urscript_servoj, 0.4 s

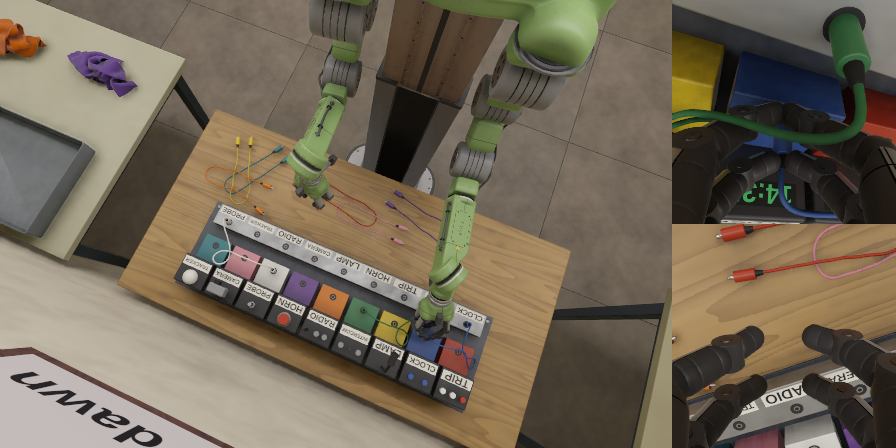R joints -7 -49 74 89 63 -151 -1, 349 -165 167, 0 0 -100, 34 94 1, 23, tips 18 -20 147, 18 20 147, -18 20 146, -18 -20 147. L joints 7 -18 45 70 14 -76 -55, 571 290 74, 52 19 -83, -33 94 0, 0, tips 18 3 145, 18 -6 146, -18 -10 146, -18 8 146. Torso joints 788. Base. Camera 655 36 1237, -23 -10 -97, -39 92 0
servoj([-0.1199, -0.8508, 1.2940, 1.5455, 1.0934, -2.6303, -0.0131]) # right
rq_move(208) # right
set_thumb([0.018, -0.020, 0.147]) # right
set_index([0.018, 0.020, 0.147]) # right
set_middle([-0.018, 0.020, 0.146]) # right
set_ring([-0.018, -0.020, 0.147]) # right
servoj([0.1268, -0.3094, 0.7812, 1.2223, 0.2375, -1.3245, -0.9628]) # left
rq_move(255) # left
set_thumb([0.018, 0.003, 0.145]) # left
set_index([0.018, -0.006, 0.146]) # left
set_middle([-0.018, -0.010, 0.146]) # left
set_ring([-0.018, 0.008, 0.146]) # left
set_torso([0.788])
set_base([0.000, 0.000, 0.0000])

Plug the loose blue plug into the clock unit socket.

servoj([-0.1205, -0.8511, 1.2986, 1.5418, 1.0955, -2.6333, -0.0102]) # right
servoj([0.1287, -0.3064, 0.7879, 1.2128, 0.2531, -1.3524, -0.9607]) # left
set_thumb([0.018, -0.020, 0.130]) # left
set_index([0.018, 0.030, 0.120]) # left
set_middle([-0.018, 0.026, 0.122]) # left
set_ring([-0.018, -0.027, 0.122]) # left
